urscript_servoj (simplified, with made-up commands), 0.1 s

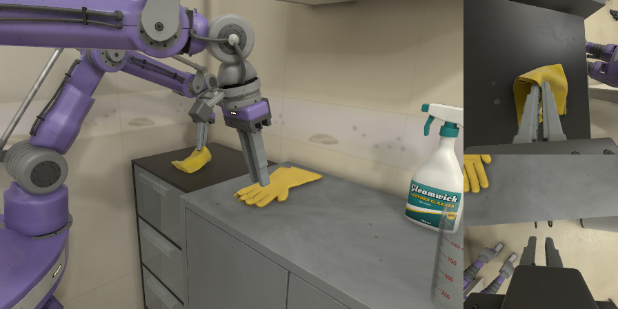R joints -14 9 84 1 67 -22, 501 -34 1060, 23 11 -97, 58 -81 5, 14. L joints 54 31 105 24 110 89, 310 523 943, -3 -50 -86, -63 -66 41, 4. Torso joints 276. Camera 485 -587 1278, -6 95 -30, 100 6 1
right: servoj([-0.2522, 0.1522, 1.4661, 0.0151, 1.1733, -0.3892])
right: rq_move(210)
left: servoj([0.9340, 0.5336, 1.8337, 0.4172, 1.9243, 1.5596])
left: rq_move(243)
set_torso([0.276])

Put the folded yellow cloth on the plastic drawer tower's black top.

left: servoj([0.9410, 0.5183, 1.8681, 0.3958, 1.8637, 1.5641])
left: rq_move(254)
